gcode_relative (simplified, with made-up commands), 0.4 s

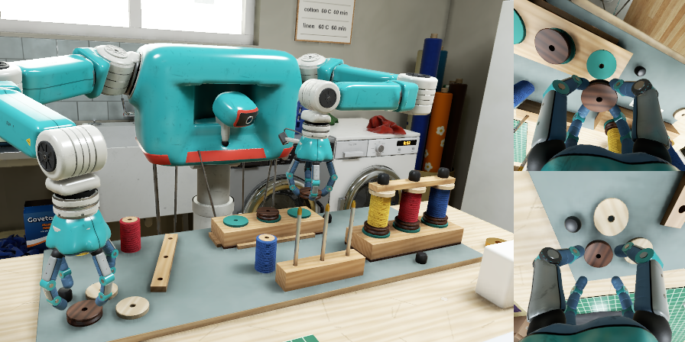R 526 -367 63, -1 0 -100, 81 59 0, 59, tips 0 -36 123, 37 0 123, 0 36 123, -36 0 123. L 359 115 119, 0 0 -100, -94 35 0, 44, tips 0 28 123, 28 0 123, 0 -29 123, -29 0 123. Base. Camera 1123 -358 422, -88 39 -28, 39 92 5

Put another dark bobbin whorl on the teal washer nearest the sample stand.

T1 G91 G1 X0.0 Y0.0 Z0.0 A0.0 B0.0 C0.0 S59.3
T2 G91 G1 X-7.3 Y0.2 Z-10.0 A-0.1 B-0.2 C-3.2 S28.7
